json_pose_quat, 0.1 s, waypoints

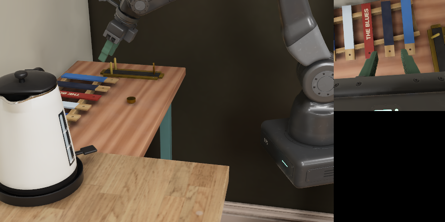R 603 -265 132, 43 -27 -86, -52 -86 0, 46. Camera 743 1129 620, -20 -88 -44, -97 23 -2
{"arm": {"position": [0.603, -0.265, 0.132], "rotation": [0.073, 0.930, -0.258, 0.253], "gripper": 0.046}}

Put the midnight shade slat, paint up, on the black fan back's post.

{"arm": {"position": [0.604, -0.265, 0.112]}}
